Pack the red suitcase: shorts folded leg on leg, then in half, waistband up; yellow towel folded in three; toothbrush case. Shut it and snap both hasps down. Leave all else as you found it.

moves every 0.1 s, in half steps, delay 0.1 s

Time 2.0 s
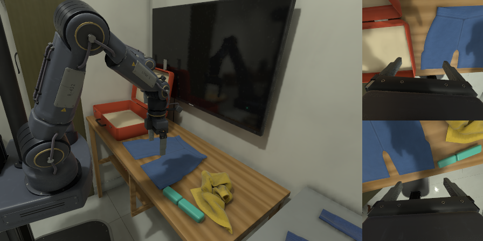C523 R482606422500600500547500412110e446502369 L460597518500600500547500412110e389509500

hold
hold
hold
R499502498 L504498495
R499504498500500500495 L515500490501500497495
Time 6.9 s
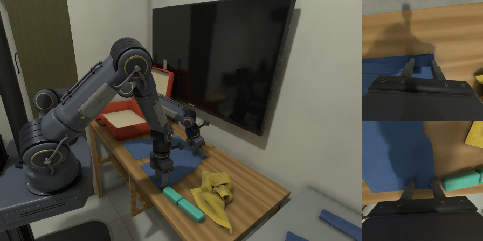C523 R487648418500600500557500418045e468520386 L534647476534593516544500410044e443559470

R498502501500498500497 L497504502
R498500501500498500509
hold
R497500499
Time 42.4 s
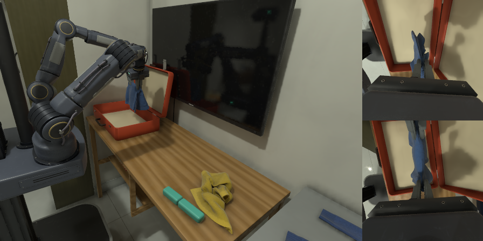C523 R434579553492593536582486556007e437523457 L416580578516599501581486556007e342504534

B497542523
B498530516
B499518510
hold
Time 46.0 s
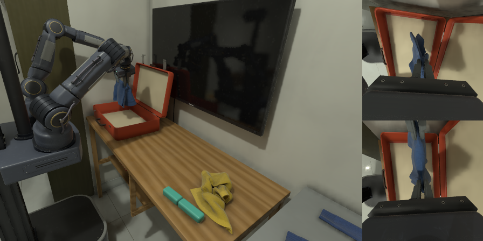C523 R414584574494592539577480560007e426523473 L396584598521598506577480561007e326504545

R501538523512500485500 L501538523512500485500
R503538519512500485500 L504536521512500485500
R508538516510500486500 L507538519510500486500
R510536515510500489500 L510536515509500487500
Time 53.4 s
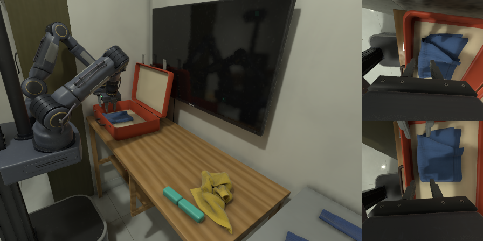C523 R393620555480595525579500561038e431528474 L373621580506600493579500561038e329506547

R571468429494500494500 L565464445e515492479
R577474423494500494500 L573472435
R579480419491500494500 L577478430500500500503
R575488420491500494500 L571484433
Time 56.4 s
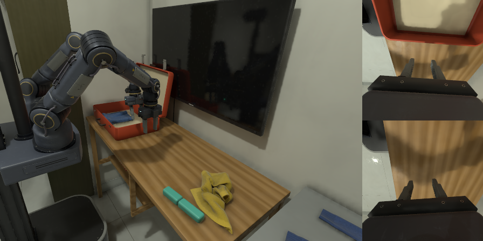C523 R468615476500600500569500572050e435517416 L444615514510598486581500559044e370518520

hold
hold
hold
B500496500
B500489499
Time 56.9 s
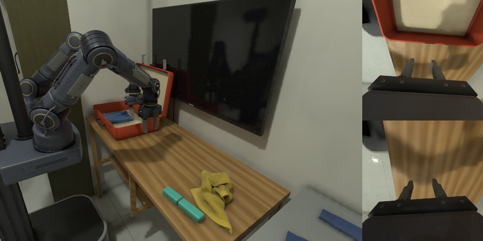C523 R468615476500600500569500572050e435517416 L444615514510598486581500559044e370518520

B499481499
B499472498
B499464498
B499457498
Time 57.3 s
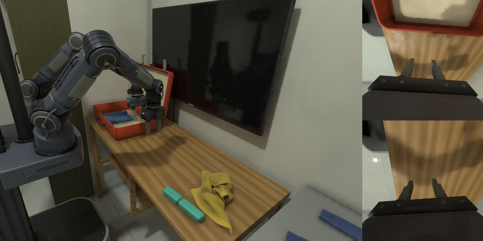C523 R475615466500600500570500572050e442517407 L451615504510598486581500559044e377518511

B498451497
B498446496
B498440496
B498436496
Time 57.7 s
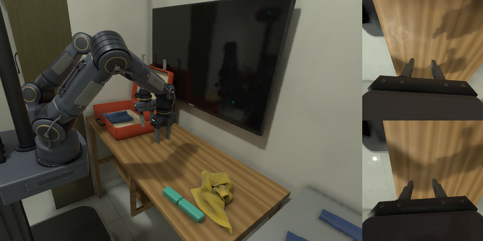C523 R490615447500600500570500571050e456517388 L466615485510598486581500558044e393518492

B498432496
B498431496
B498430496
B497431495
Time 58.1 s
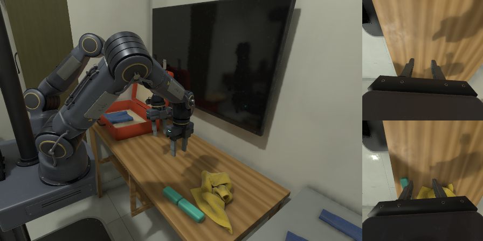C523 R509615421499600500571500570050e474517363 L486615460510598486582500557044e412518468

L495498503 B497430495
B498432496
B498435496
B498439496
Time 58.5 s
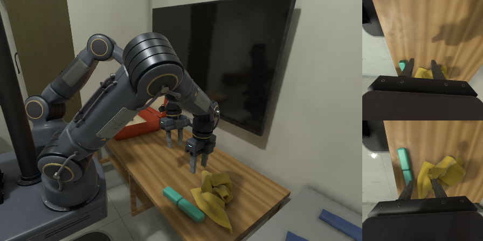C523 R527615396499600500572500569050e492517338 L505615435510598486583500556044e431518444

B498445496
B498450497
B499457497
B499464498
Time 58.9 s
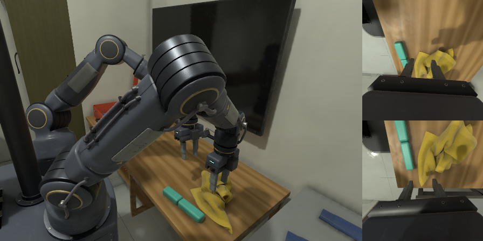C523 R540615377499600500573500568050e504517320 L518615416510599486584500555044e444517426

B499471498
B499479499
B500487499
hold
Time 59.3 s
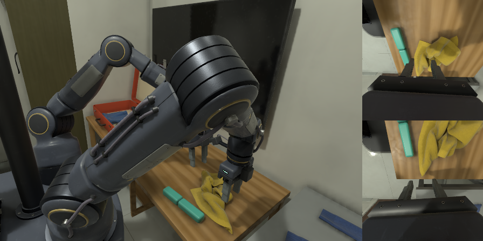C523 R546615369499600500573500568050e510517311 L524615408509598486584500555044e450517418

hold
hold
hold
hold
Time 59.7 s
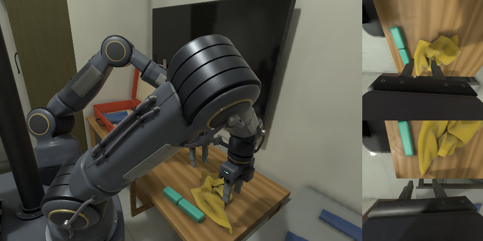C523 R546615369500600500573500568050e510517311 L524615408510598485584500555044e450518418

hold
hold
R497502499500502500500 L496504500500502500500
R499510498500504500500 L494510502500504500496
R501522494500510500500 L490520504500506500500
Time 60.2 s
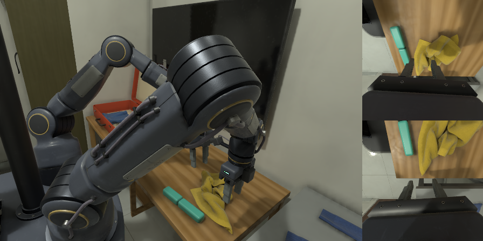C523 R546616369499600500574500567050e510517311 L524616408509598485584500554044e451518418

R502532492500514500497 L488530503503510501492
R504542491499518498500 L488544503503514501500
R504550491499522498500 L488552503503516501496
R503556493500524500500 L489556505503518501500
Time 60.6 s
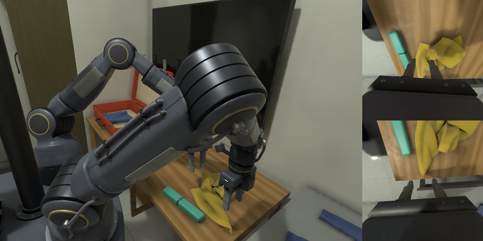C523 R547624367500600500581500558050e514520313 L522624409507599486588500547032e454521419

R501556494500524500500 L491556501501518502500
R500554496499520498500 L496556500501514502500
R499552498499512498500 L498554501502510499500
R498548501500506500500 L498546501
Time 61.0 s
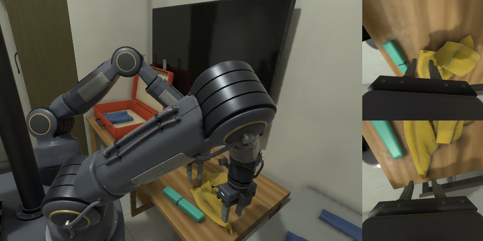C523 R548636366500600500589500545047e519526316 L521636409505599487593500536032e459528420

R498538501 L500536500500502500497
R497522499 L502524499500500500497
R497512499 L499514498
R497504499 L497504499
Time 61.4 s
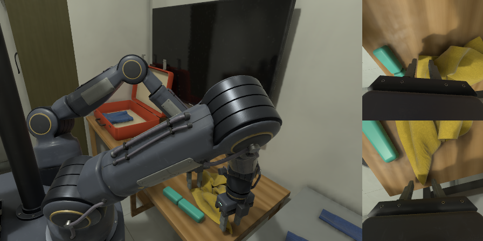C523 R548644366499600500590501543047e522529318 L522644409505599487594500534029e462532420

hold
hold
hold
R498498501
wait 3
L498500501
R496500500 L498502501503500501500
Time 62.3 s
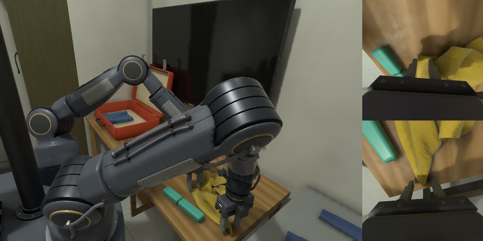C523 R548645366500600500590501543047e522529318 L521644409505599487594500534029e462532420

R497504502 L500504500
R497506502 L500504500506500501500
R497506502 L501504502508500502500
R496506500 L504506500508500502500
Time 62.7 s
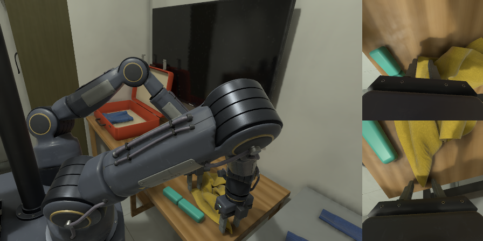C523 R548646366500600500590501543047e523530318 L522645409503600491594500534029e463533417

R496506500 L506508501507500503500
R494508502 L509506504506500501500
R495506503 L509506504503500501500
R497504502 L504508502
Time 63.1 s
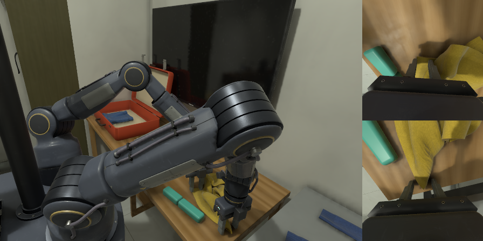C523 R547648366500600500590501543047e524531319 L524647410502600495594500534029e465535415

R498504501 L501506502
L498506501
hold
hold
R497500499502500499495
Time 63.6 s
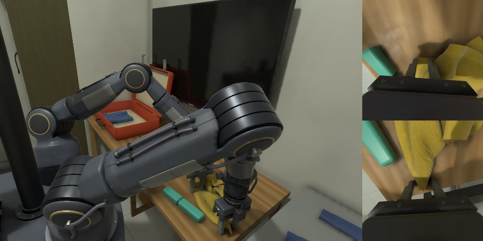C523 R547649366500600500590500543047e524531320 L525648410502600495594500534029e465536415

R497502499501500497489
hold
R498500501
R501500502500502500500
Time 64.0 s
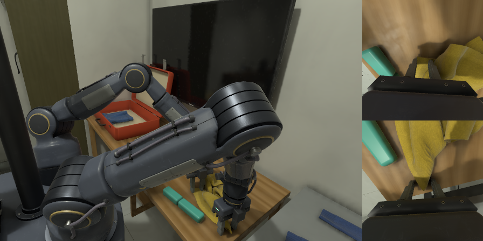C523 R547649366501600500590499543036e524531320 L525648410502600495594500534029e465536415

hold
R498500501500500500500
R498500501500500500494 L498504501500500500496
hold
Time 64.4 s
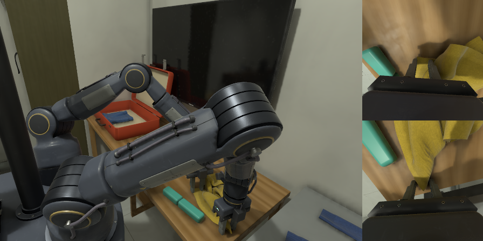C523 R547649366500600500590500543030e524531320 L525648410502600495594500534029e465536415

hold
hold
hold
hold
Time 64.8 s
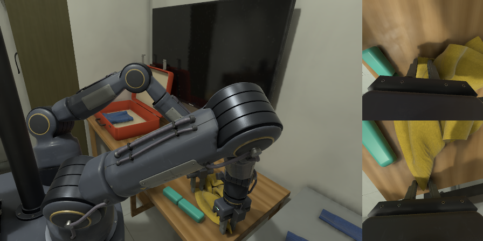C523 R547649366500600500591500542030e524531320 L525648410503600495594499534025e465536415

R497500499500500500492 L496504500501500502496
hold
hold
hold
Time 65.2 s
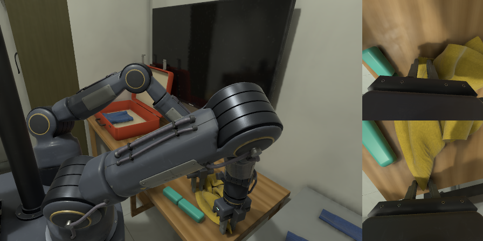C523 R547649366500600500591500542027e524531320 L525648410502600495594499534021e465536414

hold
hold
R497500499500498500496 L494504499498500501496
hold
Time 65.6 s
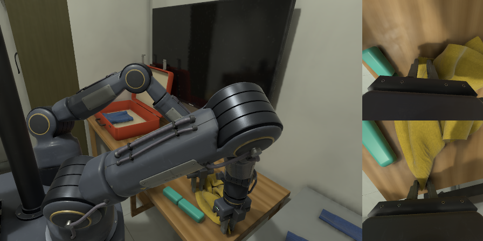C523 R547649366500600500590500543018e524531320 L525648410503600495594499534021e465536415

hold
hold
L496504500
R498500501500500500495 L496504500500500500495
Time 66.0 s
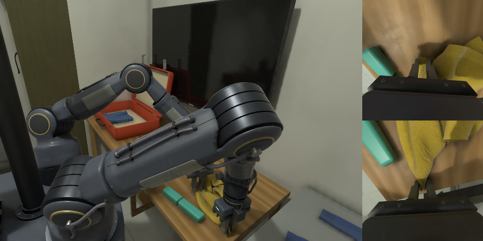C523 R547649366500600500590500543018e524531320 L525648410502600495594500534018e465536415

hold
hold
hold
R498500501500500500494 L494504499501500502493
R498500501500500500494 L494504499501500502493
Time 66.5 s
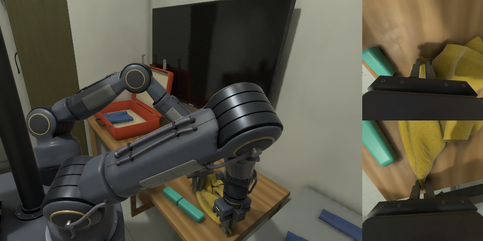C523 R547649366500600500590500543007e524531320 L525648410502600495594499534007e465536414

R497500499
hold
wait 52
R497494499 L496498500
R497486499 L496490500498498501500
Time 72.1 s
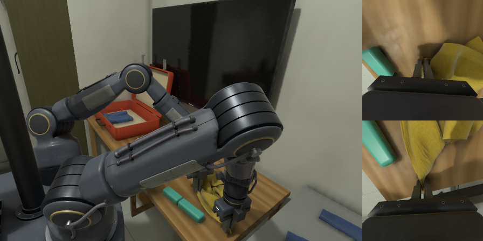C523 R547649366500600500590500543007e524531319 L525648410502600496594500534005e465536414

R500470500503500501500 L496474500
R501456502e485484476 L497458502499496498500
R502442503504498502500 L498440504499494498500
R503432505506498501500 L495430508500494500500
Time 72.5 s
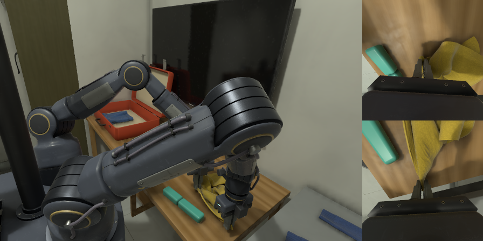C523 R547642366499600501590500543007e521528315 L524642410502600495593500537004e462531415

R504424507506496498500 L496426509502494499500
R504426507505496497500 L496428509504492495500
R506426510506494494500 L499424513505490492500
R507426515506494491500 L499426513505490490500
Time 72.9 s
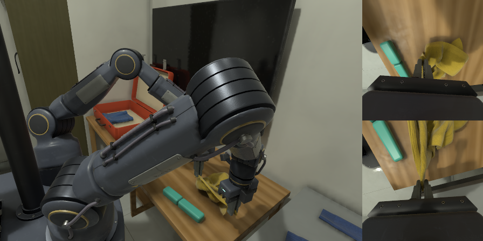C523 R549626368500600506589497546007e513520311 L524626412505600497591497542004e455522414

R506428517505494490500 L498428515505490490500
R507428519505494490500 L498426515505490490500
R506428520506494491500 L497428518506490491500e463466502
R504428521506492491500 L495428518506492491500
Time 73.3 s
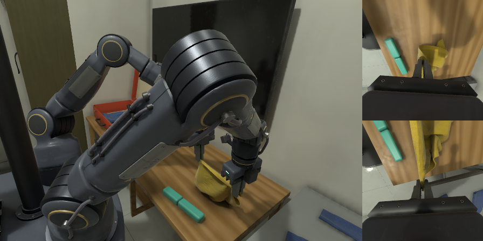C523 R551610372507599510586488550007e505513310 L525610416513599501587488548004e447513413

R504428521505492490500 L493428519505492490500
R501428521505494490500 L491430520505490490500
R498430523505496490500 L490432521506492491500
R498430523505496490500 L488430522506494491500
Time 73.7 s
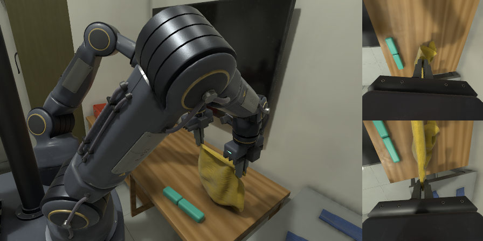C523 R552595376514598515582480553007e499508309 L523595419520598506582480553004e438507413

R494430525506496491500 L484428524506496491500
R491430527506496491500 L481430526506498491500
R488430529506498491500 L482432531506498491500
R486428535506498491500 L480430532506496491500
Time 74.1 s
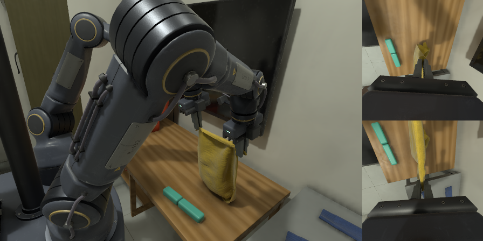C523 R551580382520596520579472555007e493505309 L521580425526596511579472554004e429502414

R483430537506496491500 L476430534506496491500
R483432537506496491500 L475434535506496491500
R480434539506498491500e495498503 L474436538506498491500
R478436540506498491500e498498504 L472438539507498493500
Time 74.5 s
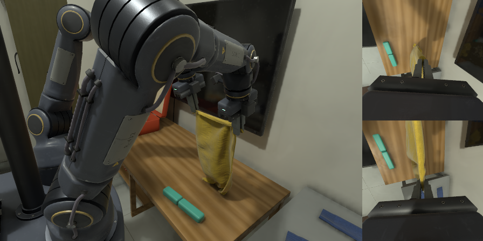C523 R547565390525593525576464555007e490503310 L516565432532593516576465555004e419498416

R477442538506498491500e497498507 L472442539507496493500
R474444538506496491500 L472446539506496491500
R472448539506498491500 L471450540506498491500
R471452540505500492500 L469452541506498494500
